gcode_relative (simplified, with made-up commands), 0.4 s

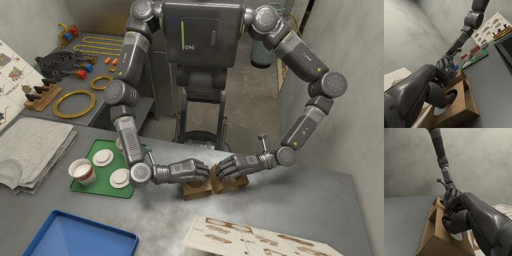R 470 57 57, -21 58 -78, -27 74 62, 16, tips 16 32 125, 21 63 125, 4 63 125, -13 63 122, -28 65 109. L 452 134 52, 24 -66 -71, -24 66 -71, 26, tips 15 -26 124, 21 -67 125, 4 -67 125, -12 -68 122, -28 -70 109. Base. Camera 851 85 763, -64 -10 -76, -15 99 0

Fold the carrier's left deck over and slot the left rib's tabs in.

T1 G91 G1 X0.2 Y0.6 Z-1.6 A0.0 B0.0 C0.0 S15.6
T2 G91 G1 X3.6 Y-11.0 Z-11.7 A0.0 B0.0 C0.0 S26.3
